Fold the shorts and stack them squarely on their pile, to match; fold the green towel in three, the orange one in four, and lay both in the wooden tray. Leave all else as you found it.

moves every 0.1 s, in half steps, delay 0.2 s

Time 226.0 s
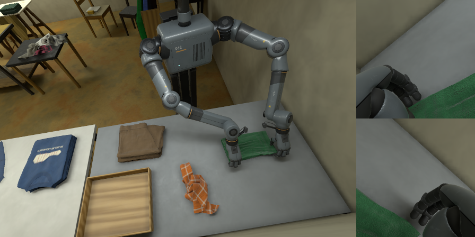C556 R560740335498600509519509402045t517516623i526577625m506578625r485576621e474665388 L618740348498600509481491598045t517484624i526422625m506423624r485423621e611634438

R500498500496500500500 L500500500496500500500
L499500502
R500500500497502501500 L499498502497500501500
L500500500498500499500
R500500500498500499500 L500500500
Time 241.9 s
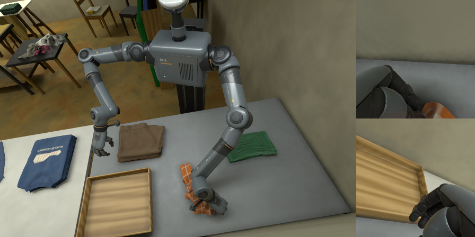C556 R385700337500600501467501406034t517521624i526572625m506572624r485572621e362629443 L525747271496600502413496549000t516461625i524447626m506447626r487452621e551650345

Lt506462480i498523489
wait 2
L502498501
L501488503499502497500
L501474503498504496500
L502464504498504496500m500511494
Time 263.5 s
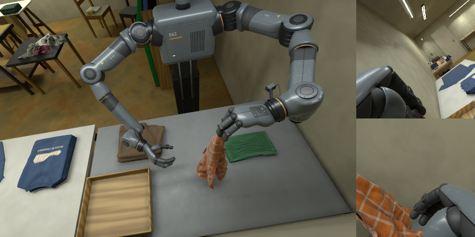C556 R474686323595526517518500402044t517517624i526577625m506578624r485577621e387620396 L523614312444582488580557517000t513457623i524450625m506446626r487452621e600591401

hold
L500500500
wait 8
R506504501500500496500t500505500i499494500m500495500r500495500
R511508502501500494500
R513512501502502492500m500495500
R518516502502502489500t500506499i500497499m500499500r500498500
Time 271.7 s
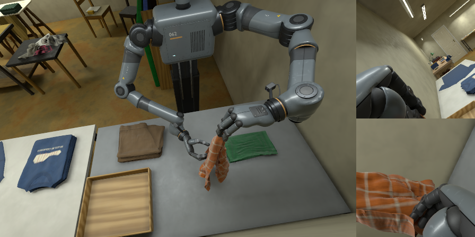C556 R517691328594477475484534407033t517522624i526572625m506572624r485572621e409657407 L523614312444582488580557518000t513457623i524450625m506446626r487452621e600591402

R506486501
R504486500
R503492499
hold
hold
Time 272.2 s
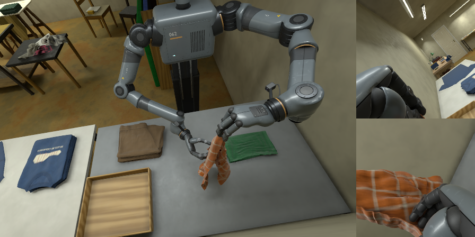C556 R519687328594477475484534407033t517522624i526572625m506572624r485572621e409657406 L523614312444582488580557518000t513457623i524450625m506446626r487452621e600591402

hold
hold
hold
hold
hold
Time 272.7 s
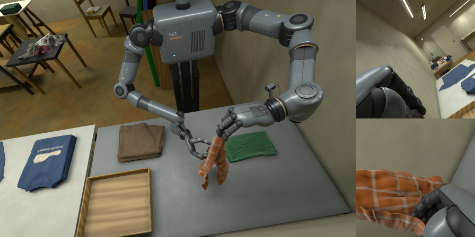C556 R519687328594477475484534407033t517522624i526572625m506572624r485572621e409657406 L523614312444582488580557518000t513457623i524450625m506446626r487452621e600591402

hold
hold
hold
hold
hold
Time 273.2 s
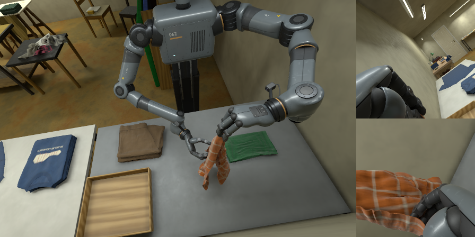C556 R519687328594477475484534407033t517522624i526572625m506572624r485572621e409657406 L523614312444582488580557518000t513457623i524450625m506446626r487452621e600591402

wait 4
Rt500501500i500499500
Rt500506500i499495500m500495500r500496500
R499500497i499494500
Rt500505500i499494500m500495500r500496500
R499500497t500504500i499494500m500495500r500496500
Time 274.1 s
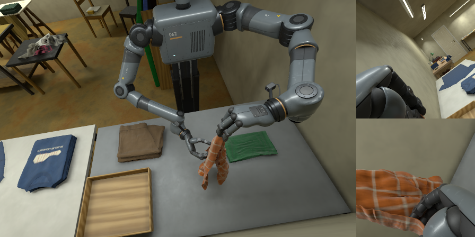C556 R519687328594477475484534407030t517524624i526570625m506571624r485571621e409657406 L523614312444582488580557518000t513457623i524450625m506446626r487452621e600591402

R499500497t500504500i499494500m500495500r500496500
Rt500504500i499494500m500495500r500496500
R499500497t500505500i499494500m500495500r500496500
Rt500505500i499494500m500495500r500496500
Rt500505500i499493500m500495500r500496500
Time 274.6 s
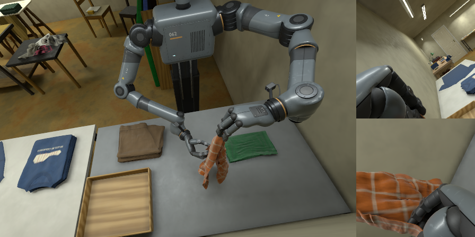C556 R519687327594477475484534407014t517531624i525560625m506562624r486564621e410657406 L523614312444582488580557518000t513457623i524450625m506446626r487452621e600591402

Rt500505500i499493499m500495500r500495500
Rt500505500i499493499m500495500r500495500
Rt500505500m500495500r500495500
Rt500507500m500494500r500495500
Rt500503499m500494500r500495500
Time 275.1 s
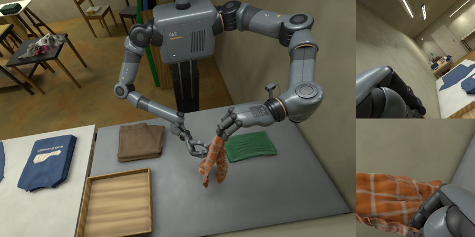C556 R519687327594477475484534407000t517537624i524552625m506555625r487557621e410657406 L523614312444582488580557518000t513457623i524450625m506446626r487452621e600591402

Rt501512496i499492497m500497498r501493500
Rt503527490i499484494m500493496
Rt505539482i498478490m500490494r500497500
Rt506540479i498476488m500489494
hold
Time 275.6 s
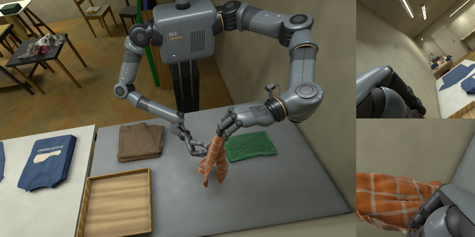C556 R519687327594477475484534407000t516538625i524551625m506550625r487549621e410657406 L523614312444582488580557518000t513457623i524450625m506446626r487452621e600591402

hold
Rt507537480
hold
Rm500488493
hold
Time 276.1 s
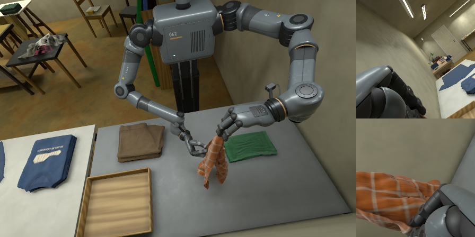C556 R519687327594477475484534407000t515542624i524550625m506551625r487548621e410657406 L523614312444582488580557518000t513457623i524450625m506446626r487452621e600591402

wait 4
R496498500499498502500
R493498500498496503500 L502500501500498500500
R488496500497494505500 L502500501500496500500
R487494499495492509500 L503498502500494500500
R480490497492490509500 L505498503500492500500
R478488498491488511500 L505498503500492500500
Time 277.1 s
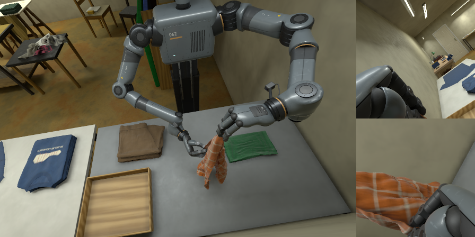C556 R517687327596480479486531406000t515542624i524550625m506551625r487548621e408655405 L523614312444582487580557519000t513457623i524450625m506446626r487452621e600591402

R475488499492488514500 L505500503500492500500
R475488499492488514500 L503500502500492500500
R476488497492486514500 L503500502500490500500
R474486496491486515500 L505498503498490499500
R474484496490486517500e475464487 L504498505500492500500
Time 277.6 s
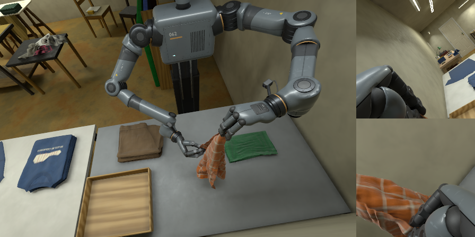C556 R511684327599490491493522403000t514543623i524551625m506552625r487548621e401649404 L524614313445582483578557526000t513457623i524450625m506446626r487452621e604590405

R474484496490488517500 L505498503499492502500
R475484494491488518500 L505500503499490502500
R475484494491486518500 L506500506500490500500
R475482494491488518500 L507500504501490498500
R474482496490488520500 L504500505500486500500
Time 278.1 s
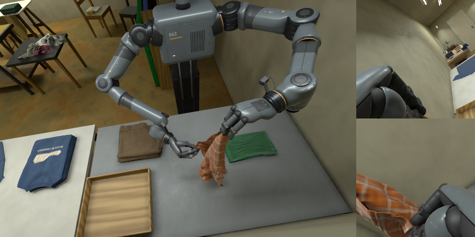C556 R504681326600507503503513401000t515544623i524551625m506552625r487548621e394640401 L526614313447582477575558532000t513457623i524450625m506446626r487452621e607590409

R474478493489488522500 L504500505500482500500
R473480495491488523500 L506500506501480498500
R472478492490488524500 L507500507501480498500
R472476492489488526500 L506500509501480498500
R472476492489490526500 L505500508500480500500
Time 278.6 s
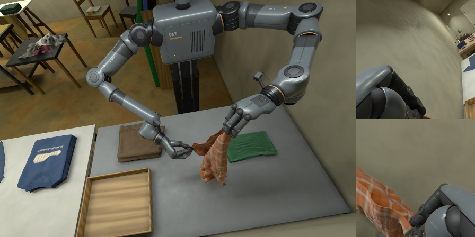C556 R496677325595527513512506401000t515544623i524551625m506552625r487548621e389629400 L527614314452582470570557544000t513457623i524450625m506446626r487452621e611588414

R471476494491490527500 L505500508500480500500
R473474495491490527500e485480512 L505504508501478498500
R474472493489492526500t507533482e484488518 L505502508501478498500
R474474496490494524500 L505502508501480498500
R475474494490494524500 L504502509501480498500
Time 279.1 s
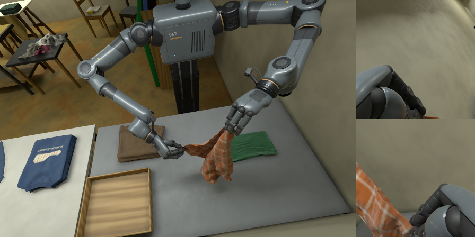C556 R488671323584552517520500402000t515545623i524552625m506552625r487548621e385618400 L529615316460583462560556557000t513457623i524450625m506446626r487452621e614584420

R477474495492496525500 L502502508501480498500
R478474494490498524500 L503502507501480498500
R480474495491498523500 L503502507502478501500
R480474495492498521500 L502502508502478501500
R480472495490498520500 L500504507503478499500
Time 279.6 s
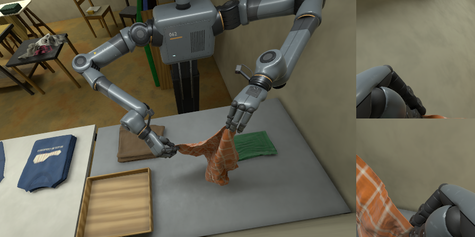C556 R481665321569571514524496403000t514546623i524552626m506553626r487548621e382612402 L531616318469584455549555568000t513457623i524450625m506446626r487452621e613575424

R483472494490500520500 L500504507504478498500
R484472492490500520500 L500506507504480498500
R484472492489502519500 L503506507503480499500e477458500
R484472492487502520500 L503508507503478499500
R485472493489502519500 L500506507503478499500e480472497
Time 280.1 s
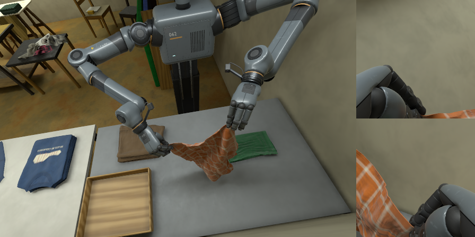C556 R476658319554584507525492404000t514546622i524552626m506553626r487548621e380606403 L532617320478585452534552578000t513457623i524450625m506446626r487452621e608563425

R486470492489504519500 L500508507504478498500e487486494
R486470492490504517500 L503508507504478498500e491494492
R488470493488504516500 L501508505503478499500e492498490
R490472494488504516500 L500510507503480499500e491500488
R490472494489504514500 L500508507503480499500e492500486
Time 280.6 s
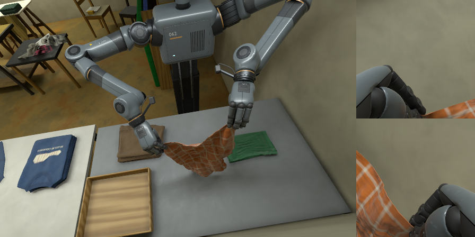C556 R471650317539592495524485404000t514546622i524553626m506553626r487548621e380602404 L533619321489587451518550585000t513456623i524450625m506446626r487452621e604557424

R491470495487504513500 L501508505503482499500e491500485
R490470496487506513500 L500510504503484499500e488498485
R490470496487506513500 L500510504503486499500
R493470496488506512500 L500508504503488499500
R493472496488506512500 L501510505503488499500
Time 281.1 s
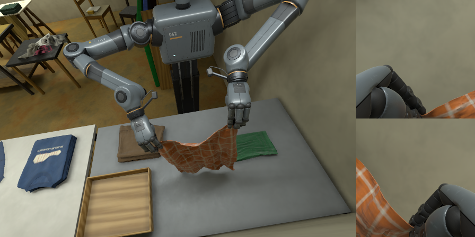C556 R468643315527595484522478405000t514546622i524553626m506553626r487548621e379599404 L533622322497588452504548588000t513456623i524451625m506446626r487452621e602557421

R493472496487506511500 L501512505504486500500
R495470497487506511500 L499512506504486500500
R495470497487508511500 L497510505503488499500
R495470497485508509500 L498510503503488499500
R497474498486506508500 L501510503504488500500
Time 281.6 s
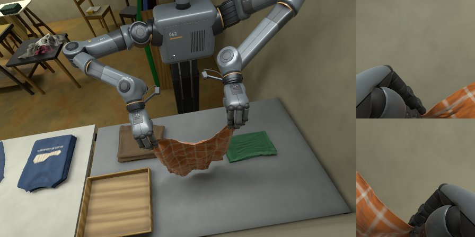C556 R465634313515594470519467407000t514546622i524553626m506553626r487548621e380598404 L534625324503589456493545589000t513456623i524451625m506446626r487452621e598556417

R498478499490504505500 L501510503503490499500
R498482499492504505500 L501508503502494501500
R498488499 L501506503502496501500
R500494500497502501500
L500500500
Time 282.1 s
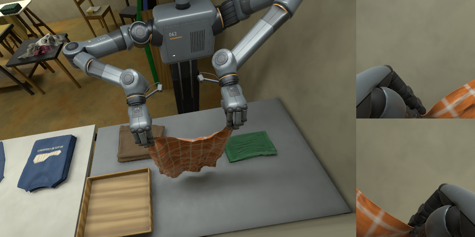C556 R464628312507591460516459410000t514546622i524553626m506553626r487548621e380598404 L534628325507591458485542589000t513456623i524451625m506446626r487452621e595555414

hold
hold
hold
hold
hold
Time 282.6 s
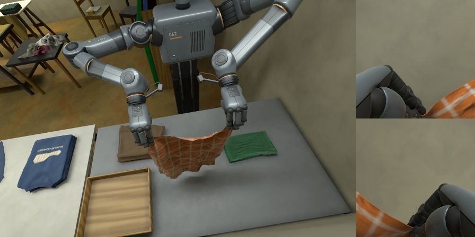C556 R464627312507591459516458411000t514546622i524553626m506553626r487548621e380598404 L534628325507591458485542589000t513456623i524451625m506446626r487452621e595555414

hold
hold
hold
hold
hold
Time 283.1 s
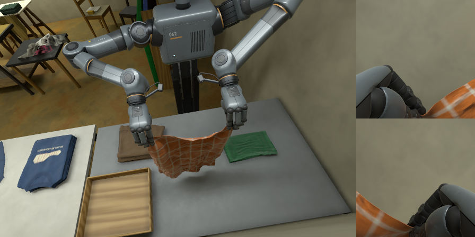C556 R464628312507591459516458411000t514546622i524553626m506553626r487548621e380598404 L534628325507591458485542589000t513456623i524451625m506446626r487452621e595555414

hold
hold
hold
hold
hold
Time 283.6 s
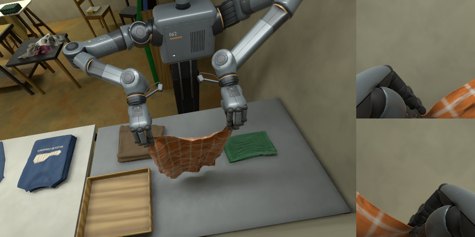C556 R464628312507591459516458411000t514546622i524553626m506553626r487548621e380598404 L534628325507591458485542589000t513456623i524451625m506446626r487452621e595555414

hold
hold
R498500508502500501500 L498500508502498501500
R493502515504500500500 L496502514504498500500e495490504
R489504522506500501500 L492504521506500501500e494490506
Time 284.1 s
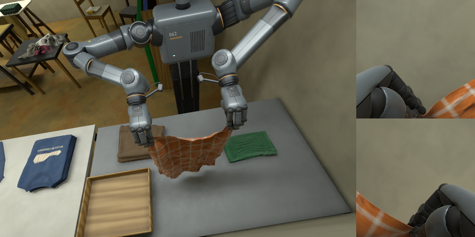C556 R464627312507591459516458411000t514546622i524553626m506553626r487548621e380598404 L534628325507591458485542589000t513456623i524451625m506446626r487452621e595555414

R485504528508500502500 L488506528508500502500e499492506
R482508533511500502500 L488512535511500502500e499494506
R483514536513500501500 L490516536513500501500e500494504
R483518536513500501500 L490520536513500501500e498494503
R485518533512500503500 L489520533512498503500
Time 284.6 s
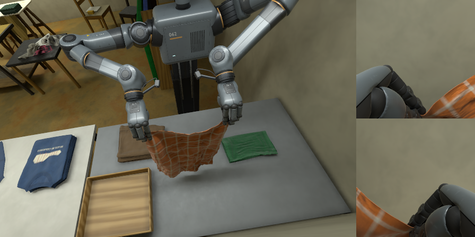C556 R460630319506594466517465408000t514547622i524553626m506553626r487548621e378592409 L531630332506594466484535592000t513456623i524451625m506446626r487452621e594553416

R490520531514500504500 L490524531514498504500
R493524531515500502500 L494526529515500502500
R494530529513500501500 L495530527513500501500
R495534527512500503500e496510507 L495534527512500503500
R496536521512500503500e497524498 L496538521512500503500
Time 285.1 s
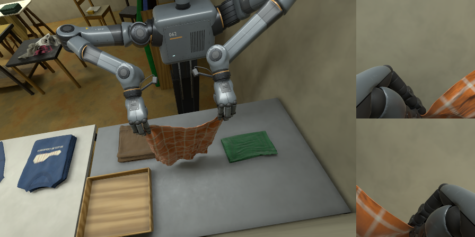C556 R457636329504597478517478404000t515547622i524553626m506553626r487548621e377586415 L529637341504597478482523596000t513456623i524451625m506446626r487452621e594553416

R496540514511500502500e496528495 L497540512511500502500
R498540499e497534489 L498540499504500500500
R503542488500500500500e498542485 L501540487498500499500
R505540480497500501500e504544479 L505540477496500500500
R505538473495500501500e504546479 L508538472496500500500
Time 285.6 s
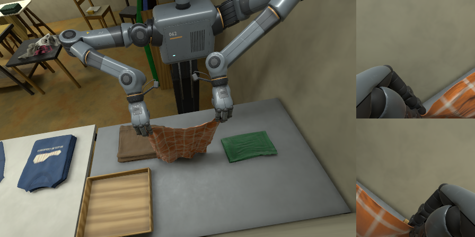C556 R456646332503599485518485403000t515547622i524553626m506553626r487548621e376591415 L528647345503599485482515597000t513456623i524450625m506446626r487452621e593556412

R506534471493500500500e505550480 L508534472494500499500
R506532471494500499500 L506530471494500499500
R506528471494500499500 L507528469494500499500
R505528468492500498500 L507526465494500499500e491522480
R506528464491500499500 L507526465493500500500e491524480
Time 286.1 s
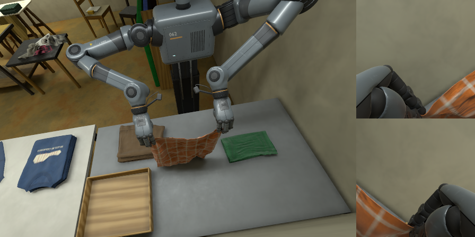C556 R458655325503598481518481403000t515547622i524553626m506553626r487548621e377604410 L529656338504598481483520597000t513456623i524451625m506446626r487452621e592563405

R506526464493500500500 L509524463491498499500e491524480
R507526465494500499500 L507526465492498498500
R507526465492500498500 L507526465494500499500e499536483
R506526466491500499500 L506528466494500499500e509550485
R507528469493500500500 L508528467491500499500e506544487
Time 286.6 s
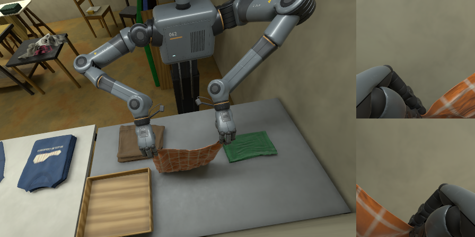C556 R460663314505597474517474405000t515547622i524553626m506553626r487548621e380615405 L531664327505596474483526595000t513456623i524451625m506446626r487452621e589569400

R508528467494500499500 L508528467491500499500
R505528468492500498500 L508528467494500499500
R505528468492500498500 L506526466494500499500
R504530470494500499500 L505528468493500500500
R505530468491500499500 L505528468491500499500
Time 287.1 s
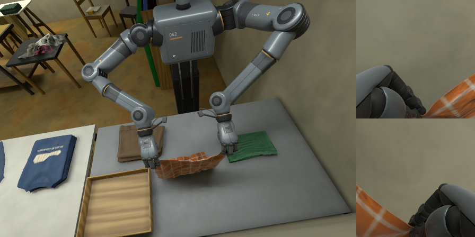C556 R461670306506595469517468407000t514547622i524553626m506553626r487548621e385624402 L533671318506595469483532593000t513456623i524451625m506446626r487452621e589580396

R505530468491500499500 L507530469492500498500
R507530469494500499500 L508530467492500498500e487532487
R507528469494500499500 L507530469493500500500e482528487
R505530468491500499500 L507530469493500500500e489538491
R505530468491500499500 L507530469492500498500e500552496
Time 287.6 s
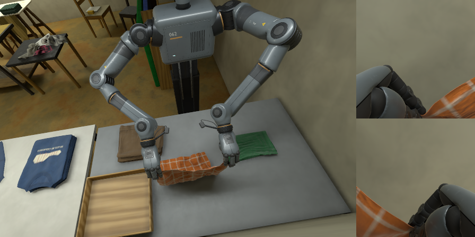C556 R463679297507593463517462409000t514546622i524553626m506553626r487548621e391633400 L535679309507592462484538591000t513456623i524451625m506446626r487452621e586589392

R507530469492500498500e518516497 L507530469492500498500e497552498
R507528469492500498500e527526493 L509530470493500500500
R506532471492500498500 L506530471493500500500
R503532472492500498500 L506530471492500498500
R504528474494500499500 L504528474492500498500
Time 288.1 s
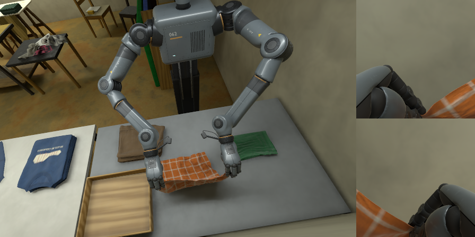C556 R465687287508589456516455412000t514546622i524553626m506553626r487548621e398640397 L537688299508589456484545588000t513456623i524451625m506446626r487452621e584601390

R504522479496500500500 L505522477494500499500
R505514484496500500500 L505516484496500500500
R504510490496502500500 L504510490
R500506496 L503504495
hold
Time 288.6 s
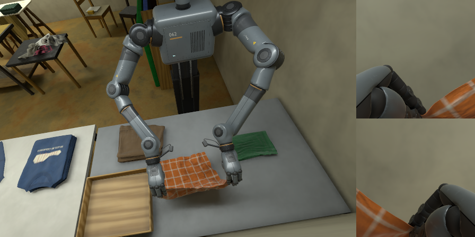C556 R466694280509587452516451414000t514546622i524553626m506553626r487548621e406647396 L538695293509587451485549586000t513456623i524451625m506446626r487452621e579610390

R500498500 L497500501
hold
hold
hold
hold
